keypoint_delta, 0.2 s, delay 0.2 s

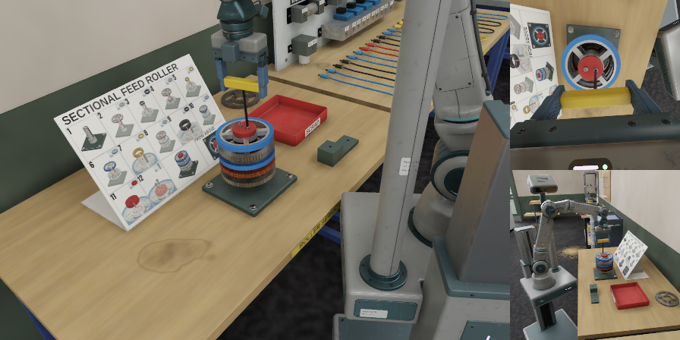R -54 401 853, 0 100 -1, 87 0 -50, 89. Base. Camera 682, -4 59 80, 100 7 0

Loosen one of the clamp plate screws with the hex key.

R499501498504500409499500590 B500500500
